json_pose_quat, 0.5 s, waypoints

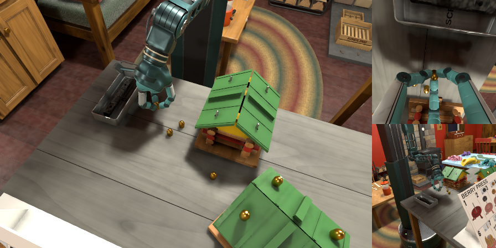R 373 -180 56, 0 0 -100, -67 74 0, 10, tips 0 -13 151, 12 7 152, -12 7 151. Base. Camera 818 -150 590, -56 8 -82, 10 99 2
{"arm": {"position": [0.373, -0.180, 0.056], "rotation": [0.000, -0.360, 0.933, 0.002], "gripper": 0.010, "thumb": [0.000, -0.013, 0.151], "index": [0.012, 0.007, 0.152], "middle": [-0.012, 0.007, 0.151]}, "base": [0.000, 0.000, 0.000]}

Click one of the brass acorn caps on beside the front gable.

{"arm": {"position": [0.363, -0.071, 0.138], "rotation": [0.005, -0.519, 0.854, 0.006], "gripper": 0.046, "thumb": [0.000, 0.023, 0.122], "index": [-0.031, -0.018, 0.105], "middle": [0.030, -0.017, 0.106]}}
